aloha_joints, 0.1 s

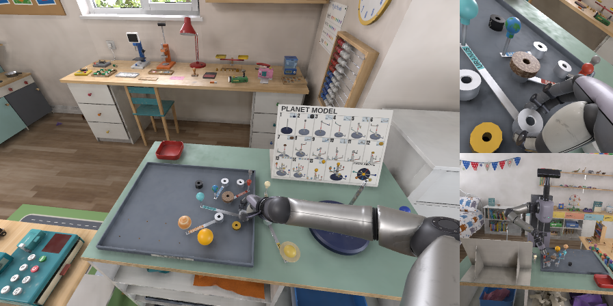R joints 85 59 68 111 -139 -34 89, 512 -112 824, 1 37 -93, 100 -4 0, 22, tips 12 21 104, 20 55 105, 5 57 105, -9 34 53. Torso joints 757. Base. Head -8 41. Camera 135 -14 1438, 75 -10 -66, -14 -99 0
[1.491, 1.029, 1.183, 1.929, -2.430, -0.598, 1.557, 0.27, 0.012, 0.021, 0.104, 0.020, 0.055, 0.105, 0.005, 0.057, 0.105, -0.009, 0.034, 0.053, 0.757, 0.000, 0.000, 0.000, -0.139, 0.714]

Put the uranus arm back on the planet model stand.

[1.576, 1.061, 1.179, 1.981, -2.330, -0.640, 1.496, 0.09, 0.015, 0.044, 0.096, 0.018, 0.044, 0.102, 0.005, 0.046, 0.101, -0.009, 0.034, 0.052, 0.757, 0.000, 0.000, 0.000, -0.139, 0.714]
